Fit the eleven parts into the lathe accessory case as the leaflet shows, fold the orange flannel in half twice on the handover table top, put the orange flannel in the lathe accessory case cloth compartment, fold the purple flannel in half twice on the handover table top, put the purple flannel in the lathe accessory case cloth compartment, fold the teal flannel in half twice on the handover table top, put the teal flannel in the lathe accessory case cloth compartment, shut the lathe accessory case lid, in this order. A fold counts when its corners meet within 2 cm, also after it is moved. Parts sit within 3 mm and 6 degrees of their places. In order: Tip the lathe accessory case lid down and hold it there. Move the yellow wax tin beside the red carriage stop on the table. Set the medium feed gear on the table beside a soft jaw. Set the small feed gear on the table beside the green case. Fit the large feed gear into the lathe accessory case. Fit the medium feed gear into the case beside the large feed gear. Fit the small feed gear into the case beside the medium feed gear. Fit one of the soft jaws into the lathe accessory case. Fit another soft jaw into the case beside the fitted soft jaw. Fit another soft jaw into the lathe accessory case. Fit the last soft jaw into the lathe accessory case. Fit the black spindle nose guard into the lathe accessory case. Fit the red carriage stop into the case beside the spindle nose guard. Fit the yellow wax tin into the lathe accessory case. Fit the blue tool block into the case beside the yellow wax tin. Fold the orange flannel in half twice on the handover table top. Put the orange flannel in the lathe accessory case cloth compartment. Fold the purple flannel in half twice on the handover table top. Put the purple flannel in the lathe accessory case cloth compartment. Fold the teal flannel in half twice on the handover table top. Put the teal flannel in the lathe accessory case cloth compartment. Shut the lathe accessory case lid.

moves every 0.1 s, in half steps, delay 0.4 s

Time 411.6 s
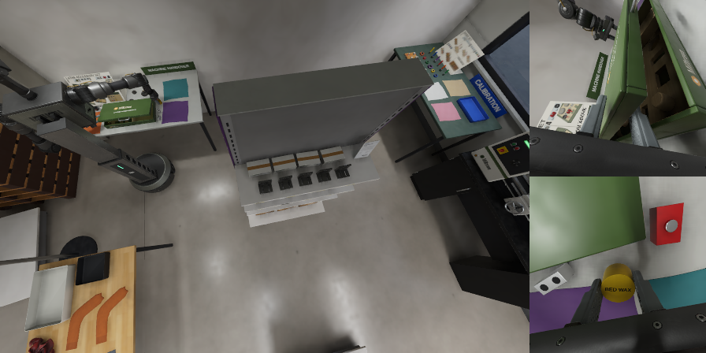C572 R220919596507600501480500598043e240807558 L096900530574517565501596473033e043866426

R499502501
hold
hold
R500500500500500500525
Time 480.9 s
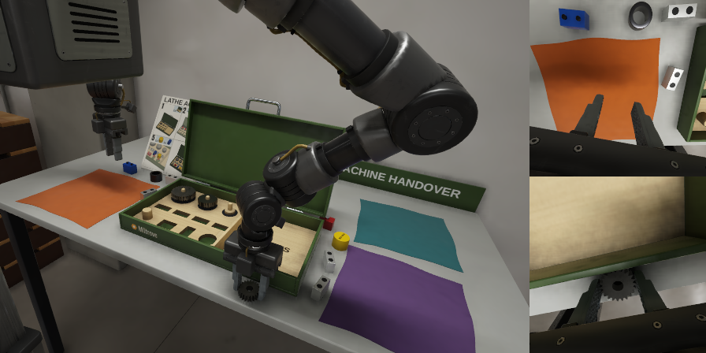C525 R504622362500600500592500462047e557514348 L391592460500600500579500439041e333510456

R498486500
R498468500
R500446500
R502430500
R499420504
R495420513500498500500
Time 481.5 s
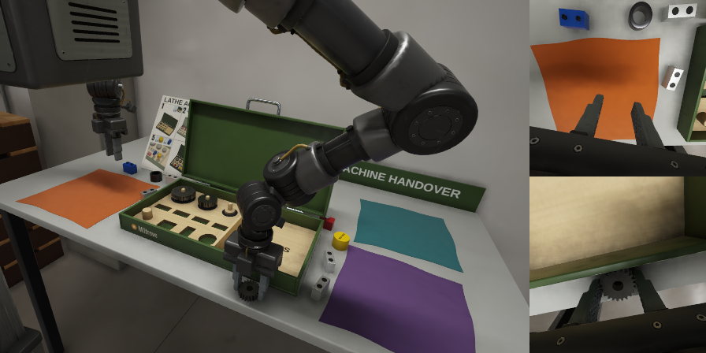C525 R504621362500600500592500462047e557514348 L391592460500600500579500439041e333510456

R490444541498484500500
R485472572498470500500e485508591
R481494596498464500500e473516607
R479504606500462498500e468514601
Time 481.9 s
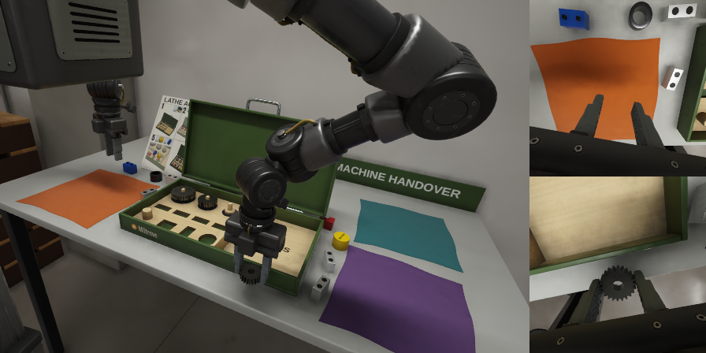C525 R504607362500600500592500462047e561507348 L391592459500600500579500439041e333510456

R477506608500460500500e463512594
R476504603500460500500e463508586
R475502605500460500500e462504581
R477502608500462500500e459500577
